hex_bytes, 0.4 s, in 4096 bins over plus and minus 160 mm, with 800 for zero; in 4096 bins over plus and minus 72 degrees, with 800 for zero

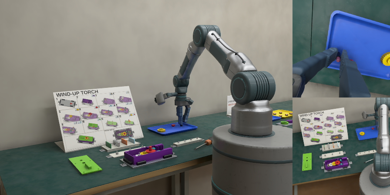R 200 413 1718, 0 100 0, -87 0 -49, 12. Base. Camera 1245, 0 15 99, 100 2 0

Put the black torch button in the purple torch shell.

93594A6887FC8026CBE4C800800800
